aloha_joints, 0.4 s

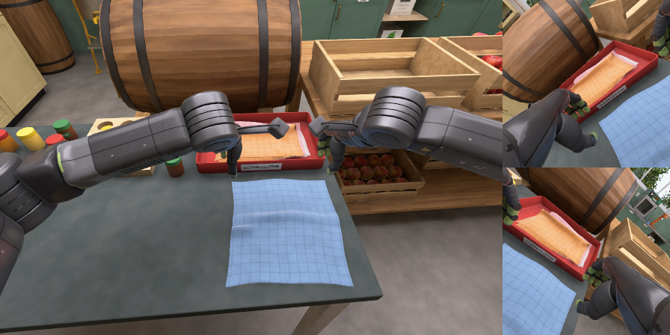R joints 88 55 -82 116 -125 73 -117, 512 -204 105, 1 3 -100, 100 3 1, 41, tips 14 19 124, 21 75 125, 4 75 125, -13 76 122, -28 78 110. L joints 81 22 -75 105 44 -91 73, 514 11 104, 1 -2 -100, -100 6 -1, 41, tips 15 -19 124, 21 -75 125, 4 -75 125, -12 -75 122, -28 -78 109. Torso joints 245. Base. Head -3 42. Camera 118 -6 513, 68 -4 -73, -5 -100 0
[1.421, 0.380, -1.305, 1.831, 0.769, -1.593, 1.272, 0.43, 0.015, -0.019, 0.124, 0.021, -0.075, 0.125, 0.004, -0.075, 0.125, -0.012, -0.075, 0.122, -0.028, -0.078, 0.109, 1.536, 0.958, -1.431, 2.017, -2.175, 1.282, -2.048, 0.43, 0.014, 0.019, 0.124, 0.021, 0.075, 0.125, 0.004, 0.075, 0.125, -0.013, 0.076, 0.122, -0.028, 0.078, 0.110, 0.245, 0.000, 0.000, 0.000, -0.052, 0.734]

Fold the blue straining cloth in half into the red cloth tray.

[1.361, 0.392, -1.348, 2.069, 0.712, -1.714, 1.436, 0.43, 0.015, -0.019, 0.124, 0.021, -0.075, 0.125, 0.004, -0.075, 0.125, -0.012, -0.075, 0.122, -0.028, -0.078, 0.109, 1.473, 1.094, -1.450, 2.297, -2.268, 1.333, -1.884, 0.43, 0.015, 0.019, 0.124, 0.021, 0.075, 0.125, 0.004, 0.075, 0.125, -0.013, 0.076, 0.122, -0.028, 0.078, 0.110, 0.243, 0.000, 0.000, 0.000, -0.052, 0.734]
